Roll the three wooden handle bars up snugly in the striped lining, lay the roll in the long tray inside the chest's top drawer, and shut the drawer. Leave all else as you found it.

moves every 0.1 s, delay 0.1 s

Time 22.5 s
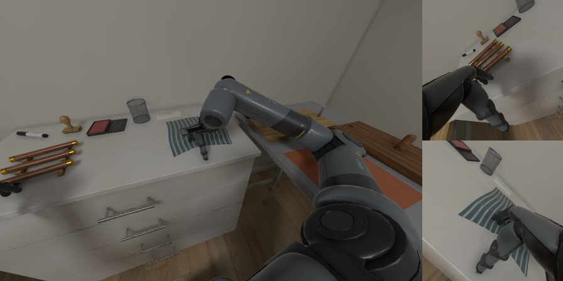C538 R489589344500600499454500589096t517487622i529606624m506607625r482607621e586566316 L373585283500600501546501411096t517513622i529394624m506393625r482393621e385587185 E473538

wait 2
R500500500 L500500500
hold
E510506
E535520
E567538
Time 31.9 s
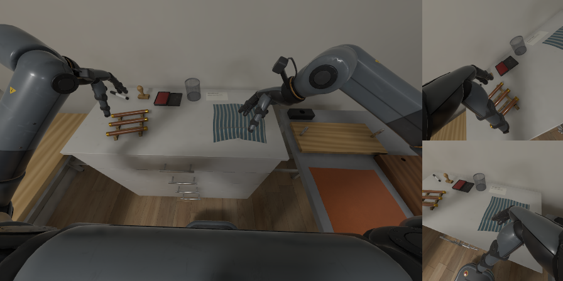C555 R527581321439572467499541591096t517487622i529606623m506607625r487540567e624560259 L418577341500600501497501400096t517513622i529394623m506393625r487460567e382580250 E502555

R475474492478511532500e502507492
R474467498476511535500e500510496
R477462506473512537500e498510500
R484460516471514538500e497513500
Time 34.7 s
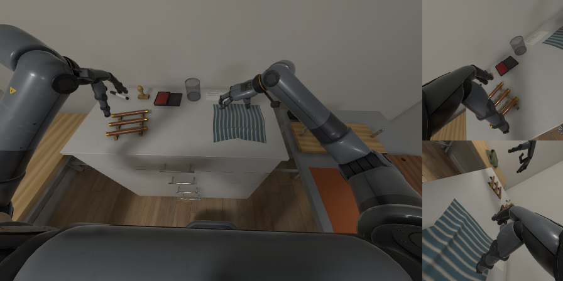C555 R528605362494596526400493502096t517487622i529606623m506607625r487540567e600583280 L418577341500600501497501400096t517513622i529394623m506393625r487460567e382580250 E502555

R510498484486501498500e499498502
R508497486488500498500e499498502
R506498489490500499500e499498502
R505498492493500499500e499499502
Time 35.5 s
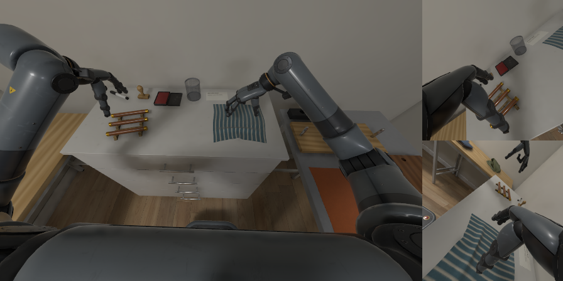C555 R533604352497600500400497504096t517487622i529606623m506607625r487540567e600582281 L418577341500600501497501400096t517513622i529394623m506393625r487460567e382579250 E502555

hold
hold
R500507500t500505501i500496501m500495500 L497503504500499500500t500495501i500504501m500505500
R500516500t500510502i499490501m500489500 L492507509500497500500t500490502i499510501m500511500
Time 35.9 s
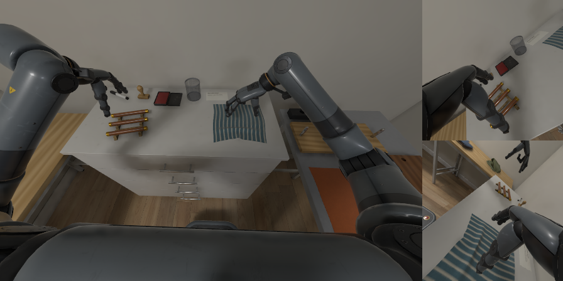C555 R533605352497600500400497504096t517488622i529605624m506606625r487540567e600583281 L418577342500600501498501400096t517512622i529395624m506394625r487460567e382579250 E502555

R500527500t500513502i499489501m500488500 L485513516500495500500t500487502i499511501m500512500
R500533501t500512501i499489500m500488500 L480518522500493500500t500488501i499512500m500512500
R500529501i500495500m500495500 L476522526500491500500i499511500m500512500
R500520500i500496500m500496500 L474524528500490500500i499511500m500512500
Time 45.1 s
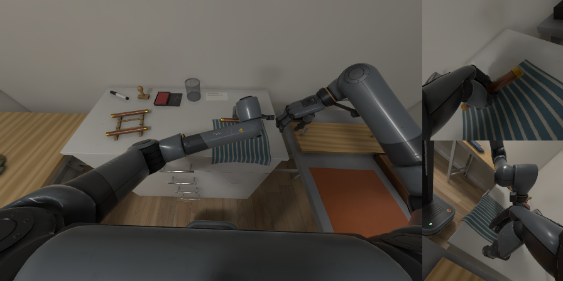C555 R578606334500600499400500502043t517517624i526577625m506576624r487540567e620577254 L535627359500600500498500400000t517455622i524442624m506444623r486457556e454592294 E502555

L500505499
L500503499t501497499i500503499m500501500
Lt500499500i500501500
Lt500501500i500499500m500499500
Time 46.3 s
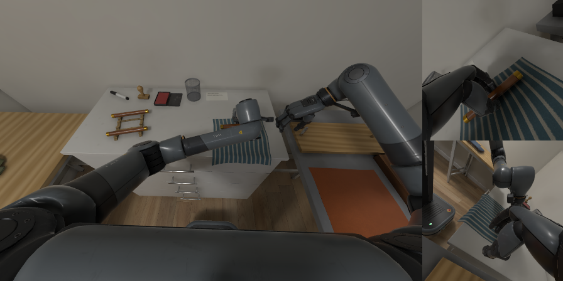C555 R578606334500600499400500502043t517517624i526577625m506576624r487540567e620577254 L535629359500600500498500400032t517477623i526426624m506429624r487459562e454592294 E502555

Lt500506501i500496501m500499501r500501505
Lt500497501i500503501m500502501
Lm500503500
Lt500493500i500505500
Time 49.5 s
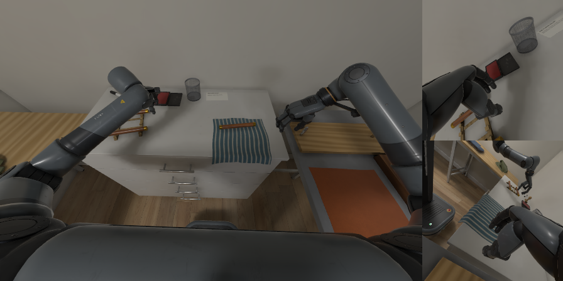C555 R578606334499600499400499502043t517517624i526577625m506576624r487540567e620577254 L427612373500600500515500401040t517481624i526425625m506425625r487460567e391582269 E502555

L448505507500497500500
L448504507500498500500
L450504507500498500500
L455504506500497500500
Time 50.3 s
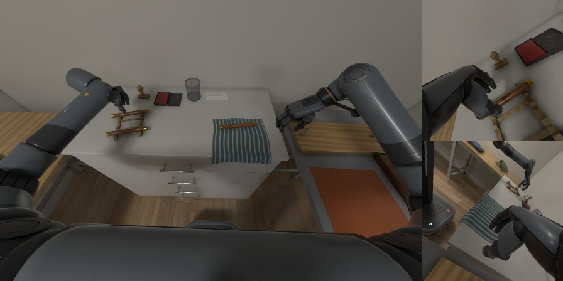C555 R578606334500600499400500502043t517517624i526577625m506576624r487540567e620577254 L394615377500600500520500402040t517481624i526425625m506425625r487460567e386578264 E502555

hold
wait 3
L501504500
L502509499
L502517499499499500500
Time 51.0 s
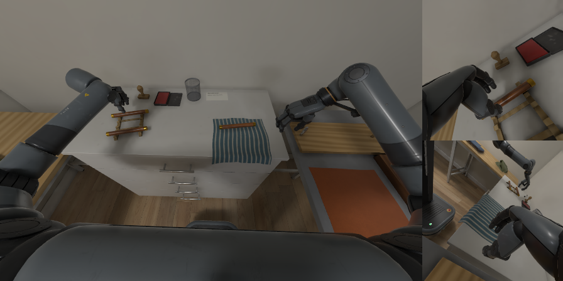C555 R578606334500600499400500502043t517517624i526577625m506576624r487540567e620577254 L394616377500600500520500402040t517481624i526425625m506425625r487460567e386579264 E502555

L503521499
L503520499e502505498
L502517499
L500512499
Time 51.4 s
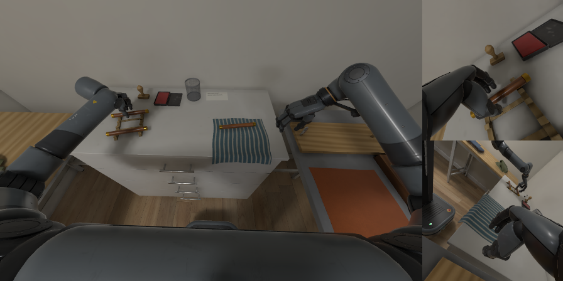C555 R578606334500600499400500502043t517517624i526577625m506576624r487540567e620577254 L395624377500600499521499402040t517481624i526425625m506425625r487460567e388581263 E502555

L500507500
hold
hold
Lt500494500i500503500m500503500
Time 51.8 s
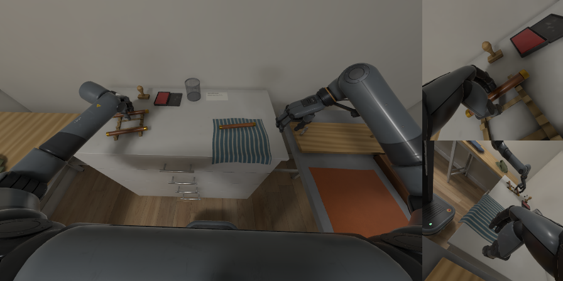C555 R578606334500600499400500502043t517517624i526577625m506576624r487540567e620577254 L395626377500600500521500402040t517482624i526425625m506425625r487460567e388582264 E502555

Lt500492500i500505500m500505500
Li500505500m500505500
Lt501492499i500505500m500505500
Lt501493499i500505500m500505500
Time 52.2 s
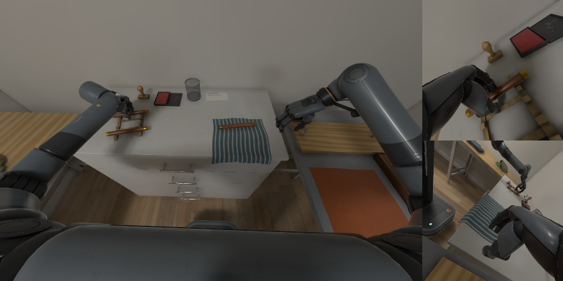C555 R578606334499600499400499502043t517517624i526577625m506576624r487540567e620577254 L395626377500600499521499402029t516476624i526430625m506431625r487460567e388582264 E502555

Li500505500m500505500
Li500505500m500505500
Lt500496500i500505500m500505500
Lt500496500i499505500m500505500
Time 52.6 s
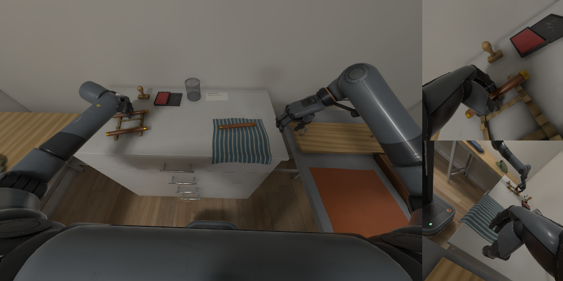C555 R578606334499600499400500502043t517517624i526577625m506576624r487540567e620577254 L395626377500600499521499402019t517472624i525436625m506436625r487460567e388582264 E502555

Lt500501500m500500499
Lt500497499i500502499m500502499
Lt501493498i500502498m500503498r500500498
Lt501489497i500503498m500505498r500500497
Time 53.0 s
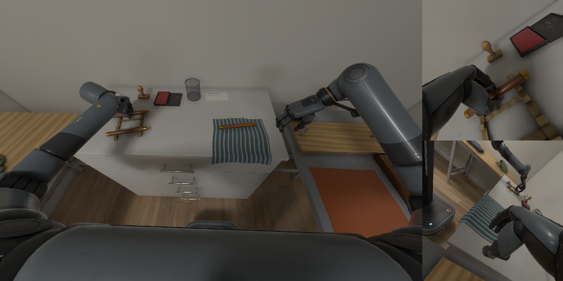C555 R578606334500600499400500502043t517517624i526577625m506576624r487540567e620577254 L395627377500600499521499402015t517470623i525439624m506438624r487460566e388582263 E502555

Lt501491498
Li500504500r500500497
Lt500499500i500504500m500502500r500500497
Lt499499500i500505499r500500497
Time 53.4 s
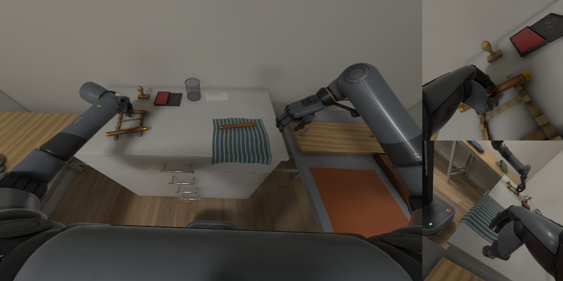C555 R578606334500600499400500502043t517517624i526577625m506576624r487540567e620577254 L395627377500600499521499402005t518463622i525441624m506442622r487460562e388582263 E502555

L500498500t499498500m500502500r500500497
L500493500t500496499i500504499m500502500r500500497
L501487499
L506479498t501496499m500502500r500499498
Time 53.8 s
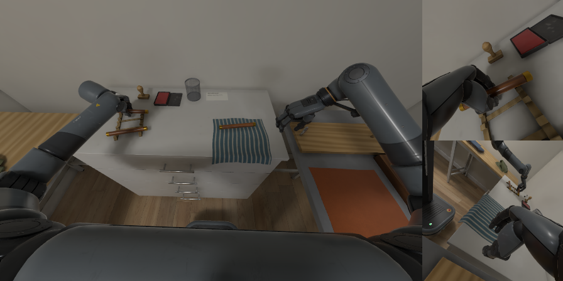C555 R578606334500600499400500502043t517517624i526577625m506576624r487540567e620577254 L395624377500600499521499402002t517462622i524444623m506445623r487460559e387581263 E502555

L513474497i500503499
L526478494500501500500r500499499
L539485492500502500500r500499499
L546490490500502500500m500501500r500499499
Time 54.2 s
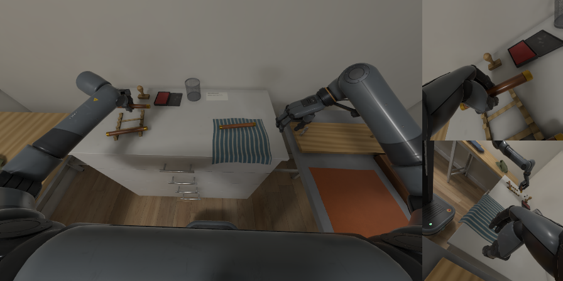C555 R578606334500600499400500502043t517517624i526577625m506576624r487540567e620577254 L406615374500600500520500402000t517461622i524445623m506446623r487459557e387580264 E502555

L550493489500503500500t500497499r500499499
L551494489500503500500i500503500e506505507
L551493489500503499500
L551493489
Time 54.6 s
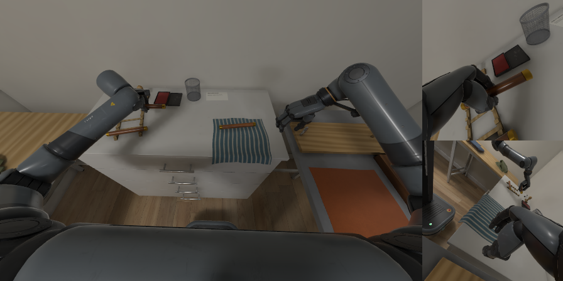C555 R578606334500600499400500502043t517517624i526577625m506576624r487540567e620577254 L428612370500600500516500401000t517461621i524445624m506446623r486458556e390583267 E502555

L551493489500502500500t500497500i500503499m500501500
L551493489500503500500
L551494489500503500500t500496499
L551495488500503500500i500503500m500502500
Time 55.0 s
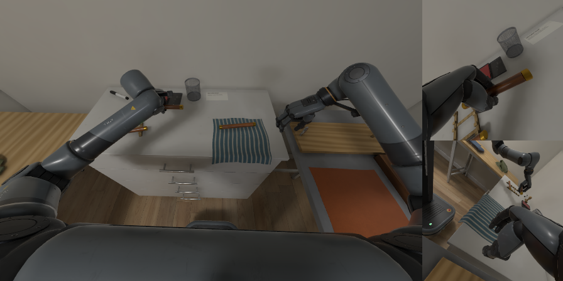C555 R578606334500600499400500502043t517517624i526577625m506576624r487540567e620577254 L451610365500600500513500401000t516460622i524446623m506447623r486458556e397587273 E502555

L551496488500503500500t501496499e520505518
L550499489499503499500i500504499e522504519
L550502489499503499500t501496499i500505498
L551505489500502500500t501495499m500502499
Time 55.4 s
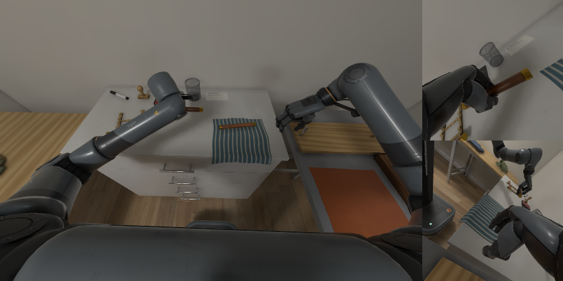C555 R578606334500600499400500502043t517517624i526577625m506576624r487540567e620577254 L473609360500600500508500400000t516460622i524446624m506448623r486458556e407589281 E502555

L551506489500502500500
L551507488500503500500
L551507488501503500500
L550507489501503500500e532502513
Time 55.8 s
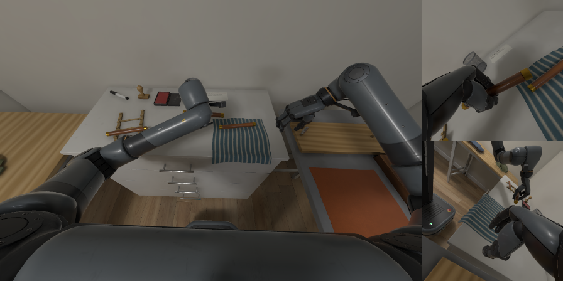C555 R578606334500600499400500502043t517517624i526577625m506576624r487540567e620577254 L496613355500600500505500400000t516460622i524447624m506449623r486458556e421593288 E502555

L550506489500503499500e533500513
L550506488500503499500e535500511
L550507488
L548508489501502500500
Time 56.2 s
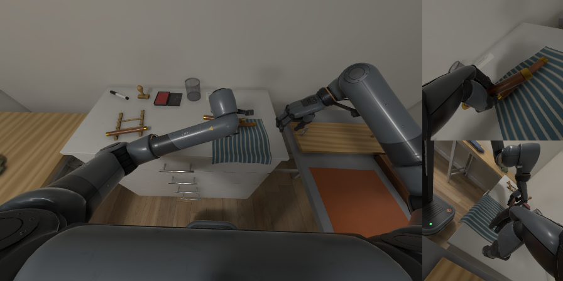C555 R578606334500600499400500502043t517517624i526577625m506576624r487540567e620577254 L518616350500600500501500400000t516460622i524447624m506449623r486458556e437593293 E502555

L543509490500503500500
L531512493500502499500
L519516495
L509514498
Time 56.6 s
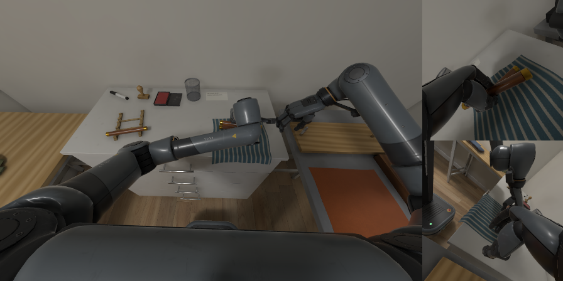C555 R578606334500600499400500502043t517517624i526577625m506576624r487540567e620577254 L532621347500600500499500400000t516460622i524447624m506449623r486458556e448593293 E502555

L502510499
L500505500
L499502500
hold
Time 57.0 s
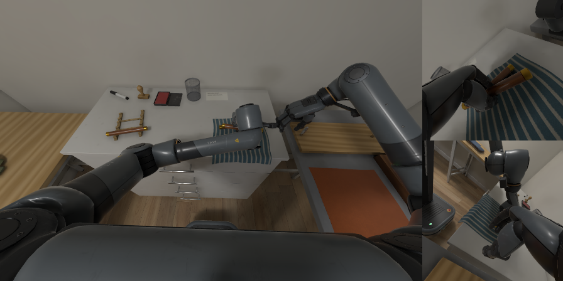C555 R578606334500600499400500502043t517517624i526577625m506576624r487540567e620577254 L533624347501600500499500400000t516460622i524447624m506449623r486458556e448594293 E502555

hold
L499502499m500503498
L499505499500499500500
L498507499500498500500
L498508499500497500500e499500500
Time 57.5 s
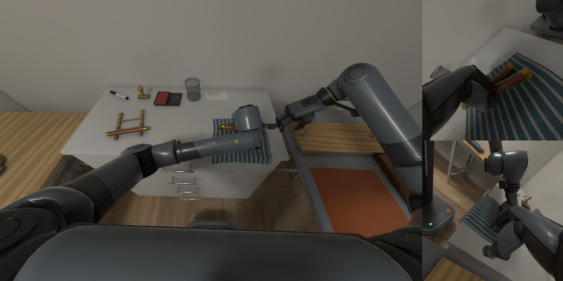C555 R578606334500600499400500502043t517517624i526577625m506576624r487540567e620577254 L533626347501600500500500400000t516460622i524447624m506449622r486458556e448595292 E502555

L499507499
L500504500t501496499i500503499m500501499
Lt500499500i500501500m500501500
Lt500501500i500499500m500499500
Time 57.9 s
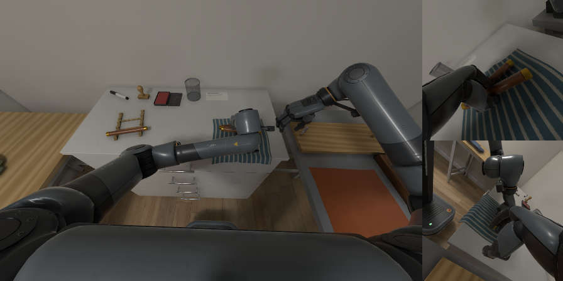C555 R578606334500600499400500502043t517517624i526577625m506576624r487540567e620577254 L533628347501600500502500400000t516460622i524447624m506449622r486458556e448595292 E502555

Lt500501500i500498500m500499500
Lt500502500i500498500m500498500
Lt500503500i500497500m500497500
Lt500507500i501492500m500492500r500501502
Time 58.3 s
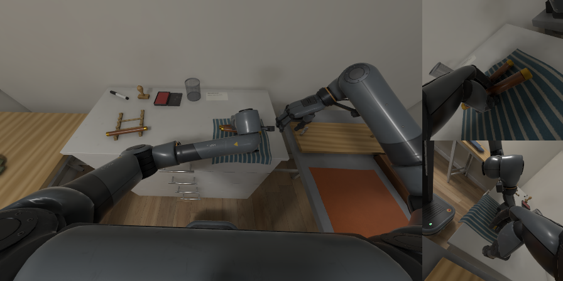C555 R578606334500600499400500502043t517517624i526577625m506576624r487540567e620577254 L533628347501600500502500400000t516462622i524445624m506447622r486458556e448595292 E502555

Lt501513501i501487501m500488502r500501505
Lt501515501i501486501m500489502r500501505
Lt501514501i501488501m500492502r500501506
Li501491501m500495501r500501505
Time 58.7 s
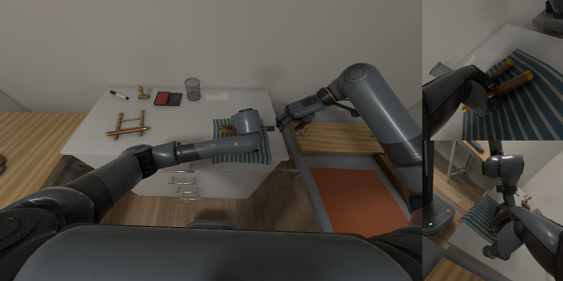C555 R578606334500600499400500502043t517517624i526577625m506576624r487540567e620577254 L533628347501600500502500400024t517474623i525433624m506435624r487459561e448595292 E502555

Lt500505500m500496500r500501504
Lt500498500i500495500m500495500
L499499500m500499500r500500502
L499496500t500493500i500502500m500504500r500499500
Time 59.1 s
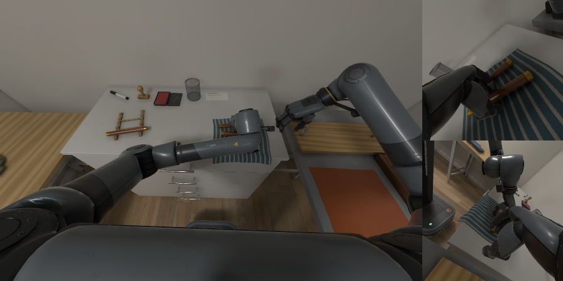C555 R578606334500600499400500502043t517517624i526577625m506576624r487540567e620577254 L533628347501600500502500400034t517479623i526427624m506430624r487460566e448595292 E502555

L499489500t500490499i499506500m500507499r500500497
L497482500t500490498i499507499m500506498r500500497
L489479500t500502500i500503500m500497500r500500501
L478480500500499500500t500508501i500498500m500492501r500500503
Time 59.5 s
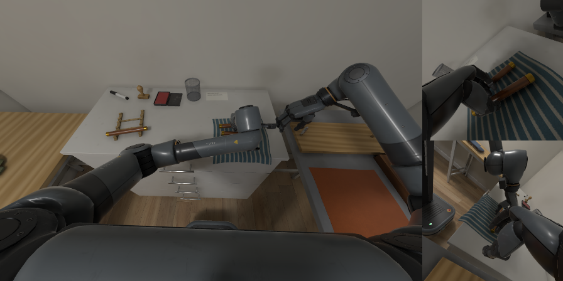C555 R578606334499600499400499502043t517517624i526577625m506576624r487540567e620577254 L531623347501600500502500400018t517469622i526431624m506437623r487460564e446594293 E502555

L465484501500498500500t499512502i501493501m500489502
L455489501500498501500
L451491500500498501500t500505500m500496500e461501492
L449491500500497500500i500499500e460499490
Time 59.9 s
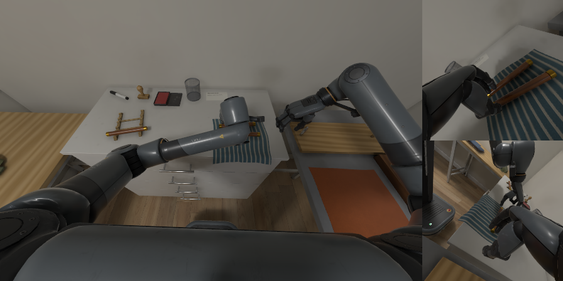C555 R578606334499600499400499502043t517517624i526577625m506576624r487540567e620577254 L515616347500600501504501400038t516480624i526425625m506426625r487460567e432595290 E502555

L449491501499497500500e461499486
L450492501499498500500e463498484
L450492501500498501500
L449492500500497501500
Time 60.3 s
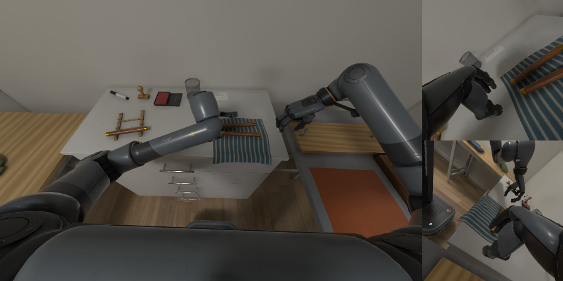C555 R578606334499600499400499502043t517517624i526577625m506576624r487540567e620577254 L493612347501600501508501400040t517482623i526425625m506425624r487460567e415594283 E502555

L449492500499497500500
L449493501499498500500
L449496501500498501500e467490475
L449499501500497501500e468489473
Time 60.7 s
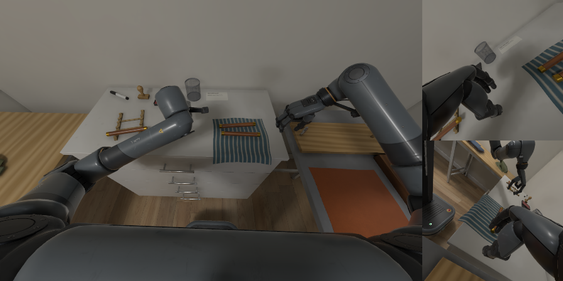C555 R578606334499600499400499502043t517517624i526577625m506576624r487540567e620577254 L470609347501600500511500401040t517482623i526425625m506425624r487460567e400592272 E502555

L449501501500497500500
L449503500499497500500
L448505500
L448505501500498501500
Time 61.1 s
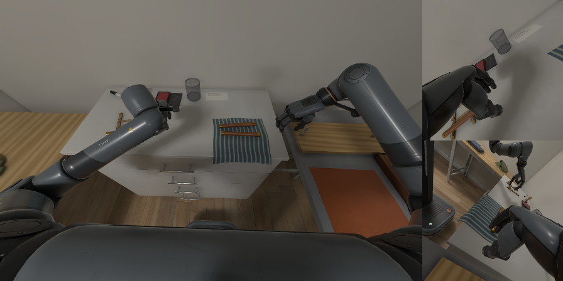C555 R578606334499600499400499502043t517517624i526577625m506576624r487540567e620577254 L448610347500600500515500401040t517482623i526425625m506425624r487460567e388587258 E502555

L448505501500497501500
L449505500500497500500
L449505500500497500500
L449505500e489487476
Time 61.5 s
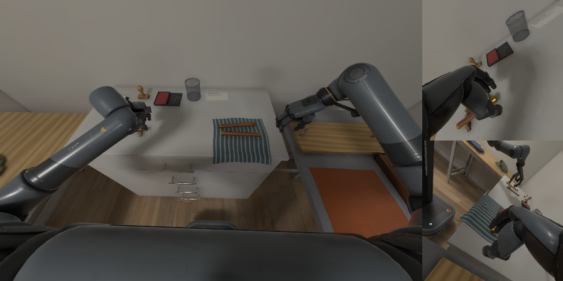C555 R578606334499600499400499502043t517517624i526577625m506576624r487540567e620577254 L425612347500600500519500402040t517482623i526425625m506425624r487460567e382582245 E502555

L451505500500498501500e491488479
L455504500500497500500
L467503500
L479502500500499501500
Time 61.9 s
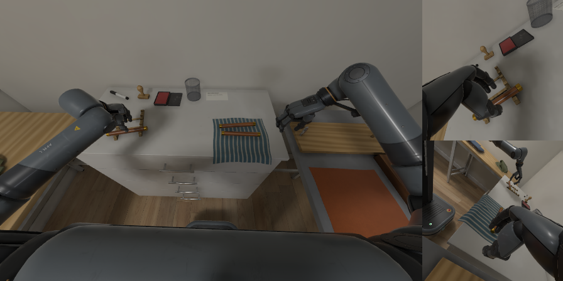C555 R578606334499600499400499502043t517517624i526577625m506576624r487540567e620577254 L404613347500600500522500402040t517482623i526425625m506425624r487460567e379578238 E502555

L490501500
hold
hold
hold
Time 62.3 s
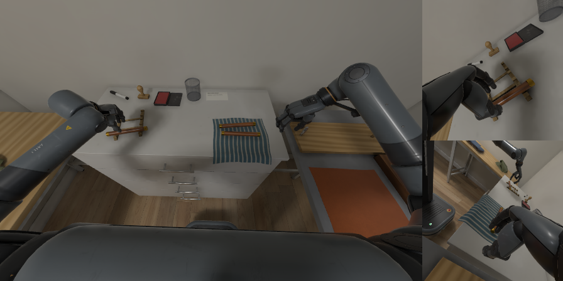C555 R578606334500600499400500502043t517517624i526577625m506576624r487540567e620577254 L401614347499600500522500403040t517482623i526425625m506425624r487460567e379578237 E502555

hold
L500504501
L501510501
L501517501500501499500
L501521501500502499500
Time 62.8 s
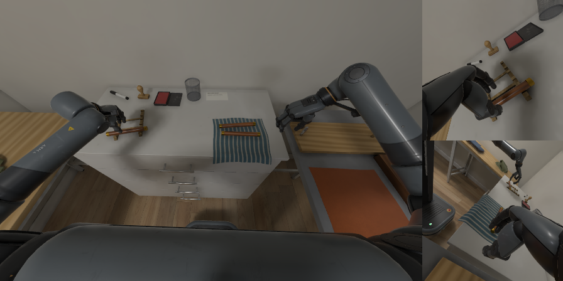C555 R578606334500600499400500502043t517517624i526577625m506576624r487540567e620577254 L401617347500600500522500402040t517482623i526425625m506425624r487460567e380580237 E502555

L501521500
L501518500500501500500
L501513500
L500506500
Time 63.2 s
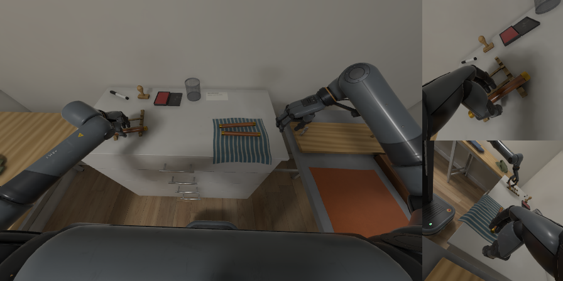C555 R578606334500600499400500502043t517517624i526577625m506576624r487540567e620577254 L401626348500600500520499402040t517482623i526425625m506425624r487460567e381583236 E502555

L500502500
hold
Lt500497500i500503500m500503500
Lt500491500i499508500m500508500
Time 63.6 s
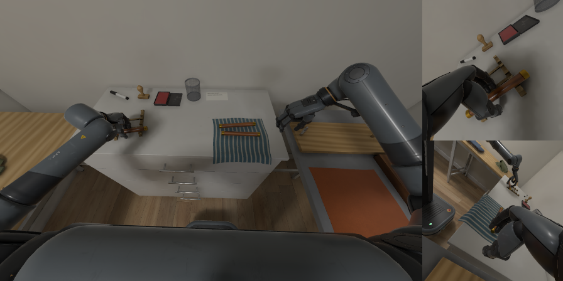C555 R578606334500600499400500502043t517517624i526577625m506576624r487540567e620577254 L401626348500600500520500402039t517481623i526425625m506426624r487460567e381583236 E502555

Lt500488500i499512500m500512500
Lt500498500i500502500m500501500
Lt500494499i500503499m500503499r500500498
Lt501490497i500505498m500504498r500500497
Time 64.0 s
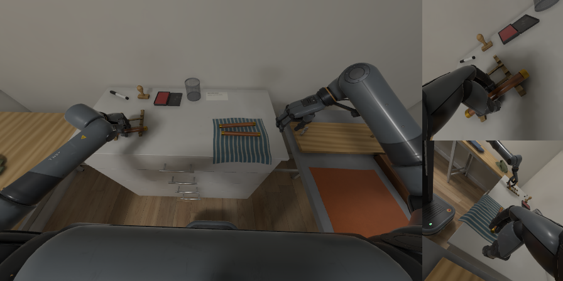C555 R578606334500600499400500502043t517517624i526577625m506576624r487540567e620577254 L401627348500600500520500402025t517473623i525432625m506432624r487460567e381583236 E502555

Lt500500501i500503500m500502500r500500501
Lt500504501i500500501m500499501r500500502
Lt500501500i500499500m500499500r500500501
Lt500493498i500503499m500504499r500500497
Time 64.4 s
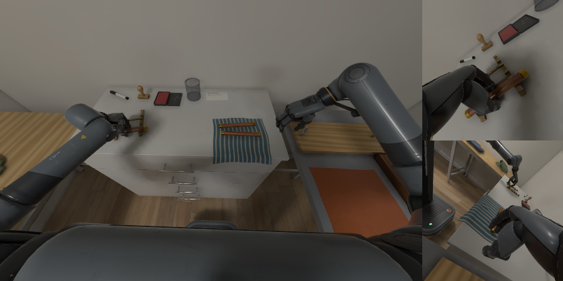C555 R578606334500600499400500502043t517517624i526577625m506576624r487540567e620577254 L401627348500600500520500402021t517472623i525434625m506434624r487460567e381583236 E502555

Lt501489497i500505498m500506498
Lt500502501i500500501m500500501r500500501
Lt500499500i500500501m500499500r500500502
Lt500495499i500502499m500501499r500500499
